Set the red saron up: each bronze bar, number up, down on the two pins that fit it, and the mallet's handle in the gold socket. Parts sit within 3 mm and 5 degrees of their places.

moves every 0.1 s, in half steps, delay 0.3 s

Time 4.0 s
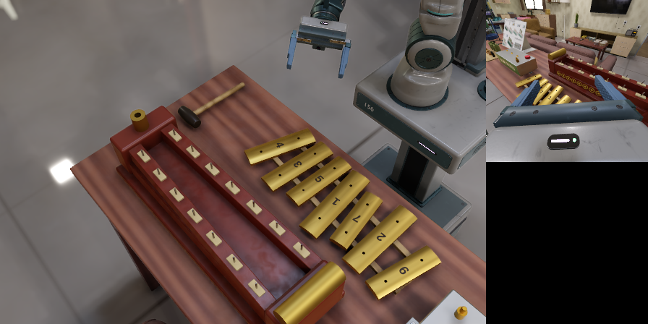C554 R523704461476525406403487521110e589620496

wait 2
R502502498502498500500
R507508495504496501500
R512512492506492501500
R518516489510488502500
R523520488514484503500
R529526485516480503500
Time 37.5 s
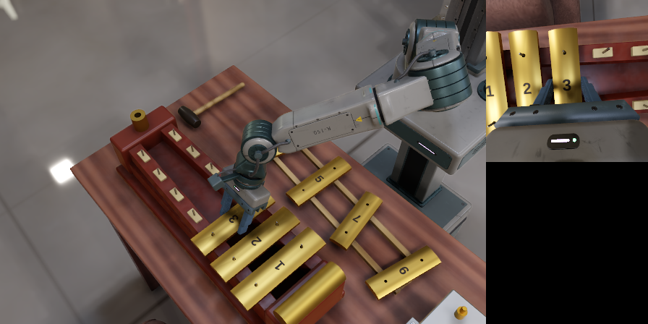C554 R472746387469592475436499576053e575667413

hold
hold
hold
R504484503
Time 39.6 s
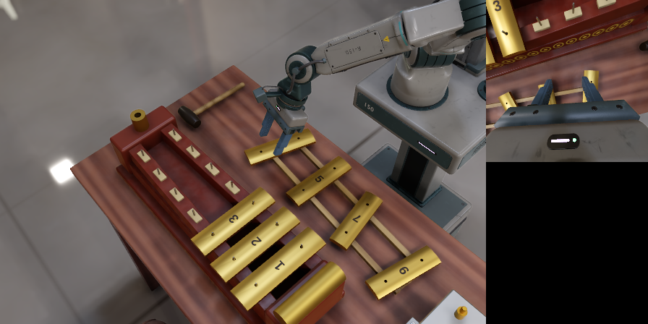C554 R496742440464591482454499589058e591642431

R528564573500510500500e445522489
R524566566500508500500e440538476
R514560544500506500500
R504548521
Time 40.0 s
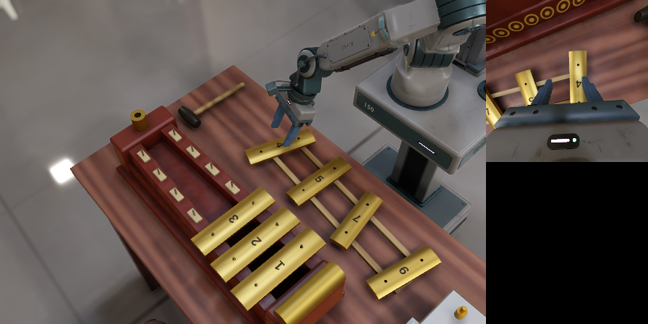C554 R503755456463591484460500592058e583641433

R501526506
hold
R500500500
hold
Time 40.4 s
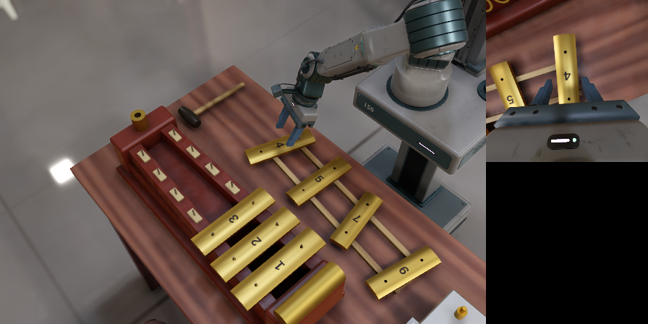C554 R505766464462591486464500593058e572649428

R498502500
R495514497
R489528494
R485534493
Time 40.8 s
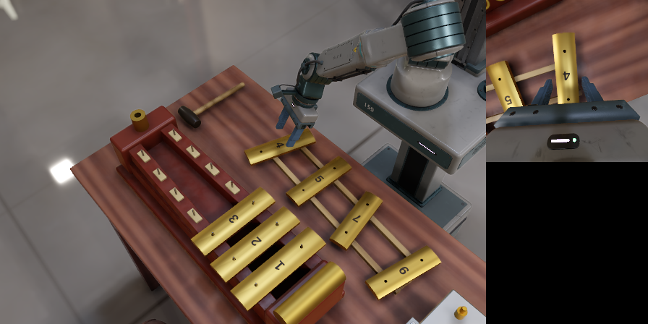C554 R505767464462591486464500593058e571651427

R485534495
R489530496
R491528496
R495516497
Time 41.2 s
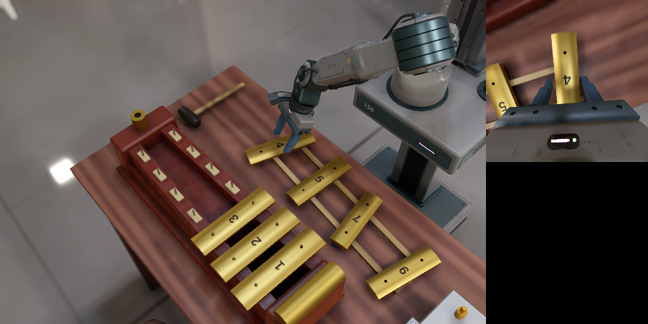C554 R503772463462591486464500593058e567655424

hold
R500500500
hold
R500500500500500500460
